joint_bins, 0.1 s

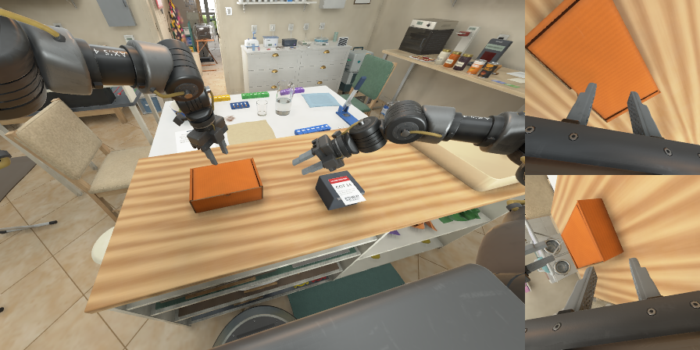R joints 104 66 -110 119 -34 13 -14, 511 -247 144, 28 69 -66, -18 -64 -75, 46. L joints 119 -1 -123 75 -53 35 36, 601 11 170, 5 -15 -99, 69 -71 14, 45. Torso joints 689. Base. Head -14 46. Camera 129 -20 546, 67 -17 -72, -24 -97 0

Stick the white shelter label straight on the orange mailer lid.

122 149 127 135 138 130 122 103 131 120 120 119 129 130 97 92 128 128 128 128 128 128
